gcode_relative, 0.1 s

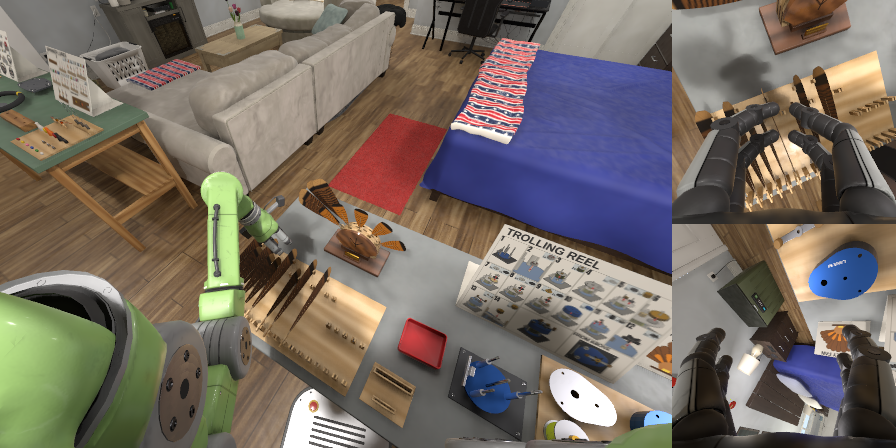R 180 -760 276, 11 -63 -77, 63 64 -44, 126, tips 18 -74 147, 18 74 147, -18 74 147, -18 -74 147. L 479 257 183, 17 -30 -94, -65 -75 12, 10, tips 18 13 147, 18 -13 146, -18 -13 146, -18 13 146. Base. Head 12 52. Camera 106 14 804, 60 13 -79, 21 -98 0

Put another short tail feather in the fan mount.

T2 G91 G1 X-3.9 Y12.9 Z-7.5 A1.7 B0.8 C3.6 S5.2
T2 M100 (thumb) 0.0 2.7 2.0
T2 M100 (index) 0.0 -3.8 2.0
T2 M100 (middle) 0.0 -3.8 2.0
T2 M100 (ring) 0.0 3.8 2.0
